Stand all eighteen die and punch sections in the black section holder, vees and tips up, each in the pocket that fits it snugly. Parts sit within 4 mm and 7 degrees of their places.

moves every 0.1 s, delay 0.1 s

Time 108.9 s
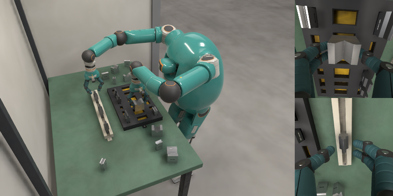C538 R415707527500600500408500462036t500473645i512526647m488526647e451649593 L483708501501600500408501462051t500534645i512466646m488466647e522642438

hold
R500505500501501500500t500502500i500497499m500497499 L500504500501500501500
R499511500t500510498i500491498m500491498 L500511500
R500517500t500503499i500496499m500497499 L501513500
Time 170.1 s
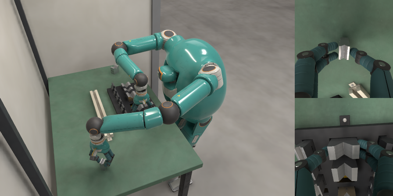C538 R490719486500600500407500463051t500465645i512534647m488534647e455649552 L445720406500600500403500525024t500521645i512480646m488480646e519652416

hold
hold
R500501500t500518496i500485497m500485497 L500501500t500494500i500505500m500506500
R500500500t500499500i500499500m500499500
Rt500499500i500501500m500501500 Lt500494500i500505500m500506500
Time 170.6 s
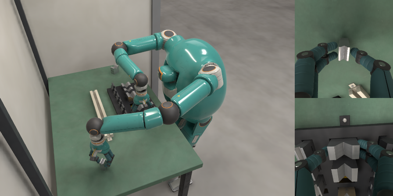C538 R490718486500600500407500463053t500464645i512534647m488535647e455649552 L445721406500600500403500525020t500519646i512482647m488482647e519653416

Rt500498500i500503500m500503500 L500500500t500494500i500505500m500506500
Rt500497500i500503500m500503500 Lt500499499i500505500m500501499
R501498500t500493500i500508500m500507500 Lt500487495i500508497m500510496
R500488500i500506500 Lt500475487i500517492m500519491
R499479503500499500500t500496500 L500498500t500467480i500524487m500526487
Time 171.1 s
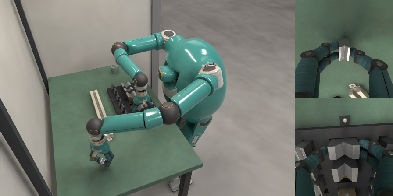C538 R490718486500600500407500462061t500460645i512539647m488539647e455649552 L445721406500600500403500525016t500517646i512484647m488484647e519653416

R493480516500498500500e494484518 L501486501t500468481i500524488
R488485531500496500500 L502472504m500526488
R484491539500495500500 L503460512499498500500
R483497543500495500500 L507456521499497500500
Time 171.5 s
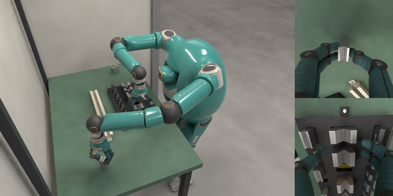C538 R486710495500600500409500458069t500456645i512543647m488543647e451643564 L446713407500600500403500524013t500515645i512485646m488485646e521647414

R483499543500495500500 L510459529500496500500
R483500542501495500500 L514468537501495500500
R483500543501495500500 L516477543501494500500
R483500543501495500500e502494549 L517483547500493499500
